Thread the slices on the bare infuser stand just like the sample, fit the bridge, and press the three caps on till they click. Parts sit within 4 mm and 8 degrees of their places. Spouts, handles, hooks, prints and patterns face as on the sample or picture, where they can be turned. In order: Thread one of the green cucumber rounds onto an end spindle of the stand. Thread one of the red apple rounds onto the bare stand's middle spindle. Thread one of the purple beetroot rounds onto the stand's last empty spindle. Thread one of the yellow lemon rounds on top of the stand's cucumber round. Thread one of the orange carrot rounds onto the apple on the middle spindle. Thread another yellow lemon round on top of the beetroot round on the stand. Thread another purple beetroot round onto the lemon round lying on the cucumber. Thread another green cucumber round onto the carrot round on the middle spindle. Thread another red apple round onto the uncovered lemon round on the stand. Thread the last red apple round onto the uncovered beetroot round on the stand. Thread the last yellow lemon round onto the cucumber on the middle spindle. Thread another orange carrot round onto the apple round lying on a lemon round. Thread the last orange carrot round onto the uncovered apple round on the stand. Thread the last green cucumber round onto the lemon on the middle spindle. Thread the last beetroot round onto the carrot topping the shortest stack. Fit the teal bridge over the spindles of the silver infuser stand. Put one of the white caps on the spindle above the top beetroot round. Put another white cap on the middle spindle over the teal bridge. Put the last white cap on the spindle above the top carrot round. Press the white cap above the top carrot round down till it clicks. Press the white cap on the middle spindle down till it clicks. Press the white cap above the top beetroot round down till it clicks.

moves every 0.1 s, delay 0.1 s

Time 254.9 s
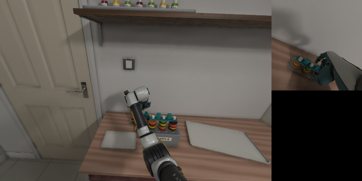C526 R516618405499600500530500595017t515525624i521581625m505534596r490540566l478539559e526609314

hold
hold
R499509498
R499519498
R499523497
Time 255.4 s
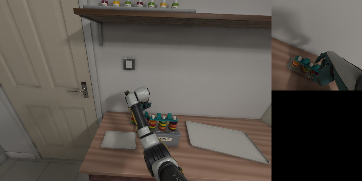C526 R517619405500600500531500595017t515525624i521581625m505534596r490540566l478539559e527609313

R500516498
R500512498
R499513498
R499514497
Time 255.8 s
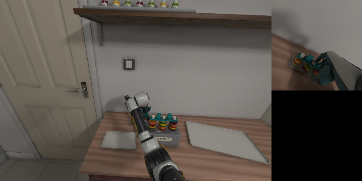C526 R517627405500600500531500595017t515525624i521581625m505534596r490540566l478539559e528613311

R499520497i500500501
R499520497
Ri500497502
Ri500496502
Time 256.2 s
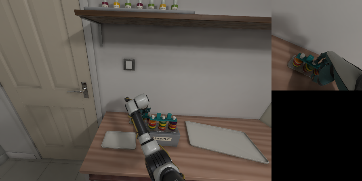C526 R517628407500600504532496595017t515525624i521580625m505534596r490540566l478539559e528615311

Ri500496502
Ri500500501
R499515497i500504501
R499509498i501507500
